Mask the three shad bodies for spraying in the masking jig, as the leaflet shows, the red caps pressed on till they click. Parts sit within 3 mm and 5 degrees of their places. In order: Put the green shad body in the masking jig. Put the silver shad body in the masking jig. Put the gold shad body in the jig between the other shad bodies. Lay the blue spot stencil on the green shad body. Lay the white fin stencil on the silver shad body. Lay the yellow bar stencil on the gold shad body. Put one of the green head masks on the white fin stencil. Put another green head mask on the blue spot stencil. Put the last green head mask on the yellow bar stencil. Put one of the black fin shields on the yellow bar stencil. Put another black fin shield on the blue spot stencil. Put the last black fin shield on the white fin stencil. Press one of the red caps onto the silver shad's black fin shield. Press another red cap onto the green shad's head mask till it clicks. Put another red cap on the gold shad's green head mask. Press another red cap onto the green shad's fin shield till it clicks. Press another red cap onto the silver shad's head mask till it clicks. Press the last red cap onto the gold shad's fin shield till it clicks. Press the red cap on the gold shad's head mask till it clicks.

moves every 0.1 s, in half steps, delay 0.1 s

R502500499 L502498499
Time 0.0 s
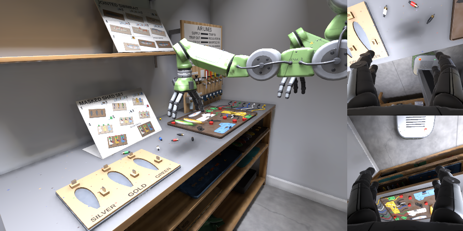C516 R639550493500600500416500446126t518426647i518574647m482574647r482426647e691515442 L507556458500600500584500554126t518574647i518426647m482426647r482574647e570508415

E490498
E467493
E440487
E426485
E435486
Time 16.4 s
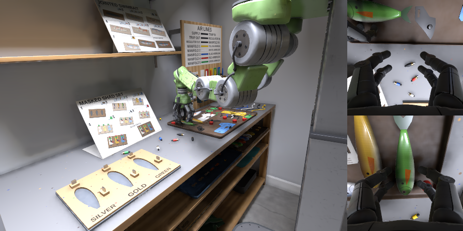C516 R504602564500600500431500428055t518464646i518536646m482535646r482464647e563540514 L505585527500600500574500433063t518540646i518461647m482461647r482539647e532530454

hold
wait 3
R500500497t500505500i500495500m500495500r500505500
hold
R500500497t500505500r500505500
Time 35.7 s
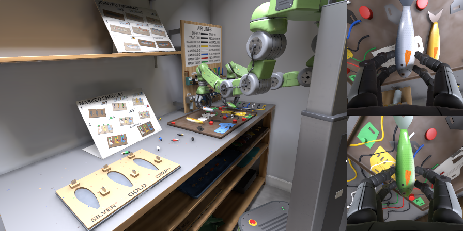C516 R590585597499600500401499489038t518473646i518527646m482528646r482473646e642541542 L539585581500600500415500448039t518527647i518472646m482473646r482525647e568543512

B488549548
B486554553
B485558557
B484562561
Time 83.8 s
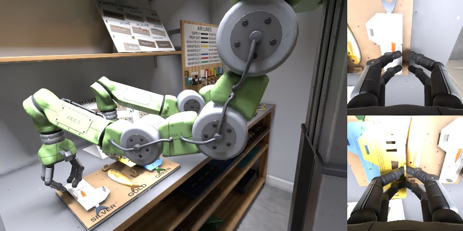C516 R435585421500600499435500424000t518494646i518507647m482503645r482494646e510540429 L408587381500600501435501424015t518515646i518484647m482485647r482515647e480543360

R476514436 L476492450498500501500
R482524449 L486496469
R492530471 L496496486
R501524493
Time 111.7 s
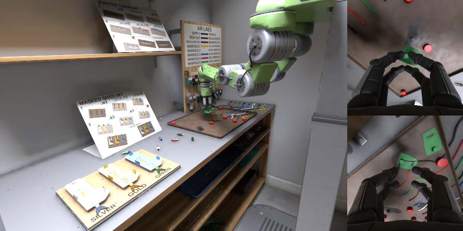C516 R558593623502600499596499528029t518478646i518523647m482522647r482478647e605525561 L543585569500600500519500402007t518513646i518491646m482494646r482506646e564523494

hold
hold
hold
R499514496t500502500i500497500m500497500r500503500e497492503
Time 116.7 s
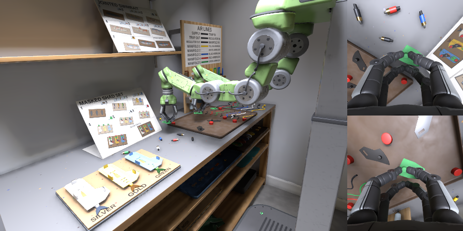C516 R532586566499600500403499477006t518487646i518510646m482506645r482495645e598548532 L485585523500600500400500509006t518512646i518490647m482494646r482506646e540538471

R479494445500590500500e487496479
R479494445500588500500e487498479
R481494448498582501500e489498481
R490494467498552501500
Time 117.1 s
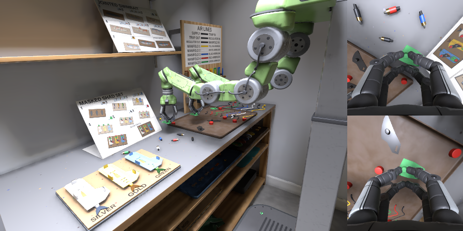C516 R527585555500600501408499539006t518487646i518510646m482506645r482495645e596546527 L485585523500600500400500509006t518512646i518490647m482494646r482506646e540538471

R497496487
R502498499500504500500
R503498500
hold
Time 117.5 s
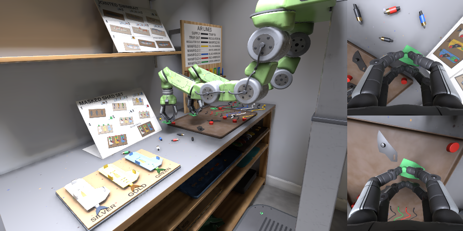C516 R526585552500600500415499553006t518487646i518510646m482506645r482495645e595546526 L485585523500600500400500509006t518512646i518490647m482494646r482506646e540538471

hold
L502498499
R504500502
hold
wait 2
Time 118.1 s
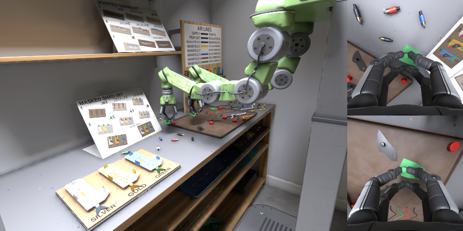C516 R526585552500600500415499553006t518487646i518510646m482506645r482495645e596546526 L485585523500600500400500509006t518512646i518490647m482494646r482506646e540538471

B500502501
B500508502
B500517505
B499526508
B499534510
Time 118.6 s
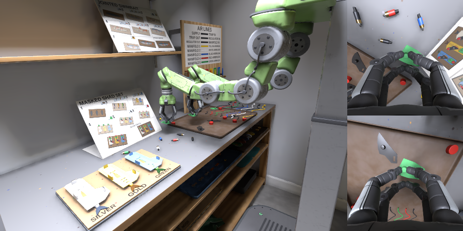C516 R525585550499600500415499553006t518487646i518510646m482506645r482495645e593546523 L483585521500600499400500508006t518512646i518490647m482494646r482506646e537538468

R498496491 B498542512
B498549515
B498555517
B498560518
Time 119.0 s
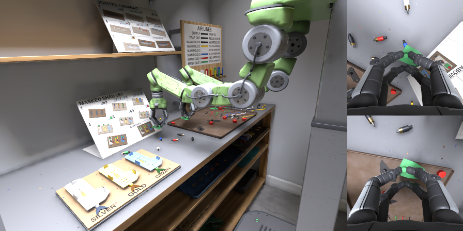C516 R511585533499600500413499550006t518487646i518510646m482506645r482495645e581546509 L470585502500600500400500505006t518512646i518490647m482494646r482506646e527538452

B497563519
B497566520
B497567520
B498567519
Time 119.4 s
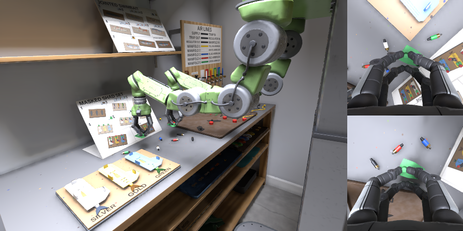C516 R491585506499600500411499545006t518487646i518510646m482506645r482495645e562546486 L452585473500600500400500499006t518512646i518490647m482494646r482506646e511538426

B498565519
B498562519
B497558518
B498553516
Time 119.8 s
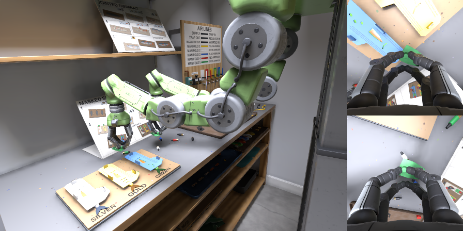C516 R471585476500600500408499540006t518487646i518510646m482506645r482495645e544546461 L434585441501600500400501494006t518512646i518490647m482494646r482506646e496538398

B498547514
B499540512
B499532510
B499524507
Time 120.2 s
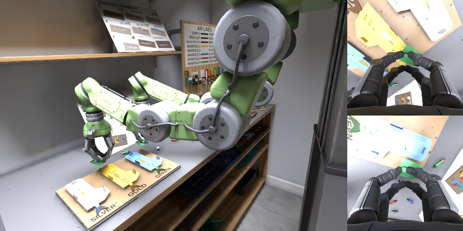C516 R458585454500600501407499536006t518487646i518510646m482506645r482495645e531546442 L423585417501600500401501489006t518512646i518490647m482494646r482506646e487538377

B499514504
hold
hold
hold
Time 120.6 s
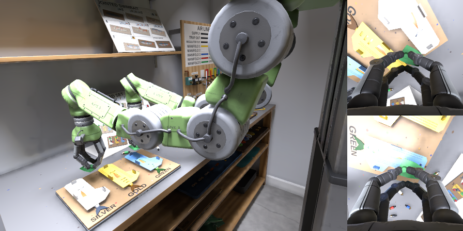C516 R454585446500600501406499535006t518487646i518510646m482506645r482495645e527546435 L419585409501600500401501488006t518512646i518490647m482494646r482506646e484538370

hold
hold
hold
hold
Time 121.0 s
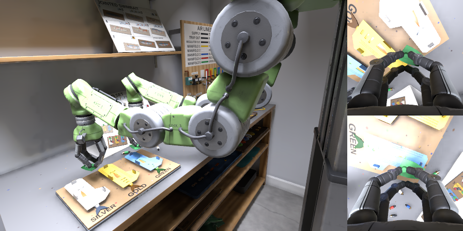C516 R454585447499600500406499535006t518487646i518510646m482506645r482495645e527546435 L419585410500600500401500488006t518512646i518490647m482494646r482506646e484538370

hold
hold
R488510507500498500500 L485498481500518500500t500496498i500508497
R474522510 L465502462500538500500
